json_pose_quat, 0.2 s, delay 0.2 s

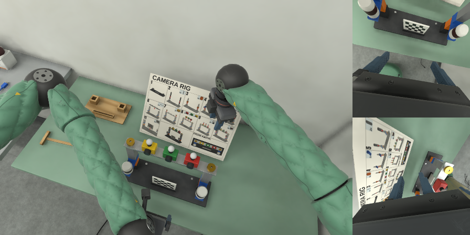R 732 -375 316, 0 0 -100, -88 -48 0, 40. L 410 -252 169, 44 -1 -90, -2 -100 0, 110. Base. Camera 268 -315 978, 55 9 -83, 28 -96 8
{"right": {"position": [0.732, -0.375, 0.316], "rotation": [0.000, -0.861, 0.509, 0.000], "gripper": 0.040}, "left": {"position": [0.410, -0.252, 0.169], "rotation": [0.003, 0.974, -0.010, 0.227], "gripper": 0.110}, "base": [0.000, 0.000, 0.000]}

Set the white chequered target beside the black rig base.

{"right": {"position": [0.733, -0.375, 0.316]}, "left": {"position": [0.398, -0.251, 0.174], "rotation": [0.002, 0.974, -0.010, 0.225]}}
